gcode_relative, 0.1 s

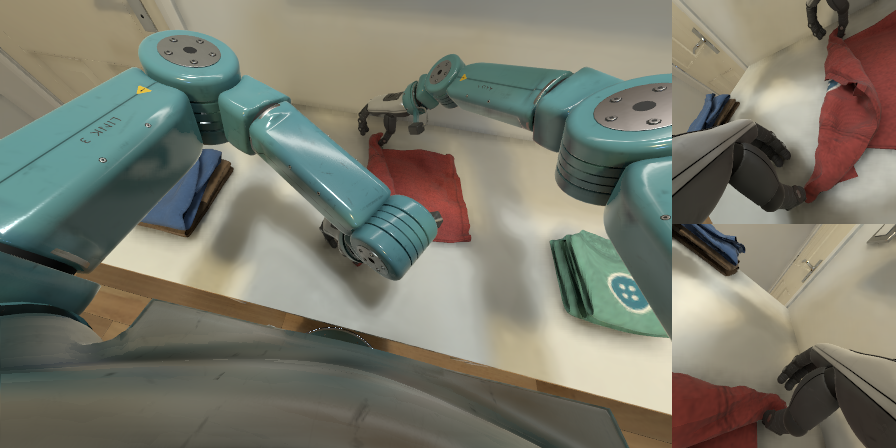R 684 19 29, 6 12 -99, 44 89 14, 41, tips 15 19 124, 21 75 125, 4 75 125. L 347 28 30, -8 -11 -99, -61 -78 13, 41, tips 15 -19 125, 21 -75 125, 4 -74 125. Base. Head 12 62. Camera 179 13 452, 46 10 -88, 21 -98 0

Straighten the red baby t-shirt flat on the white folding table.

T1 G91 G1 X0.0 Y-0.2 Z-0.6 A-0.1 B0.1 C0.0 S40.8
T2 G91 G1 X0.0 Y0.0 Z0.0 A0.0 B0.0 C0.0 S41.0
